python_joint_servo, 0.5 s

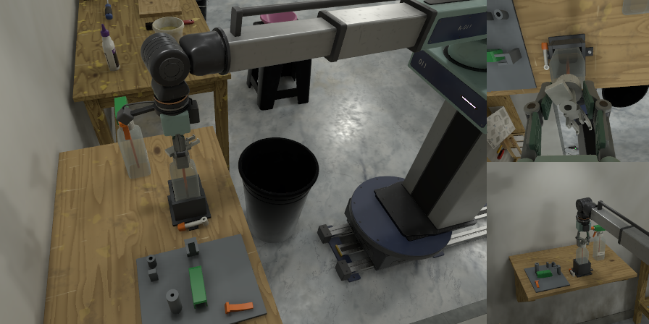R joints -10 95 217 216 0 -95 -168, 925 152 994, 0 0 -100, -5 -100 0, 41. Torso joints 654. Camera 954 719 1543, -20 -67 -72, -96 28 1
arm.servo_j([-0.172, 1.658, 0.217, 0.216, 0.000, -1.661, -2.924])
arm.gripper.move(0.041)
torso.move(0.654)

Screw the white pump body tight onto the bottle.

arm.servo_j([-0.171, 1.658, 0.217, 0.216, 0.001, -1.661, -2.726])
arm.gripper.move(0.000)
